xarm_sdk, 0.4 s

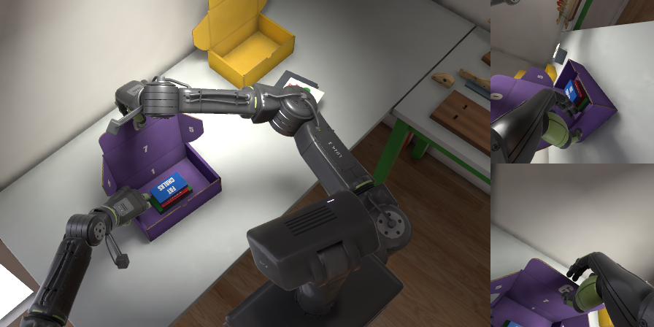R 611 2 287, 14 0 -99, 99 1 14, 29, tips 15 25 124, 24 68 125, 6 68 126, -10 40 66, -21 39 60. L 517 113 82, 40 -9 -91, 1 100 -10, 28, tips 15 -25 124, 24 -68 125, 6 -68 126, -10 -40 66, -22 -39 59. Base. Camera -94 256 1234, 40 -34 -85, -64 -77 0
right.set_servo_cartesian([611.5, 2.1, 286.9, 172.1, 0.0, 90.4])
right.set_gripper_position(252)
right.move_thumb(15.4, 24.9, 124.3)
right.move_index(23.8, 68.3, 125.2)
right.move_middle(6.3, 68.4, 125.5)
right.move_ring(-9.8, 40.2, 65.9)
right.move_little(-21.4, 38.9, 59.6)
left.set_servo_cartesian([517.0, 112.8, 82.0, -174.0, 23.4, -178.2])
left.set_gripper_position(246)
left.move_thumb(15.1, -25.3, 124.5)
left.move_index(23.5, -68.0, 125.5)
left.move_middle(6.2, -68.2, 125.5)
left.move_ring(-9.9, -40.4, 65.8)
left.move_little(-21.6, -38.9, 59.4)
base.move(0.0, 0.0, 0.0)

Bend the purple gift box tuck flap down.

right.set_servo_cartesian([611.6, 1.0, 276.0, 171.8, -0.1, 90.4])
right.set_gripper_position(154)
right.move_thumb(15.4, 29.9, 124.3)
right.move_index(23.8, 63.3, 125.2)
right.move_middle(6.3, 62.4, 125.6)
right.move_ring(-9.6, 40.2, 66.4)
right.move_little(-21.1, 38.9, 60.3)
left.set_servo_cartesian([516.2, 112.6, 61.7, -174.0, 23.4, -178.3])
left.set_gripper_position(150)
left.move_thumb(15.1, -30.3, 124.5)
left.move_index(23.6, -61.9, 125.5)
left.move_middle(6.2, -62.0, 125.6)
left.move_ring(-10.0, -40.5, 65.3)
left.move_little(-21.1, -39.3, 59.1)
base.move(0.2, 0.0, 0.0)
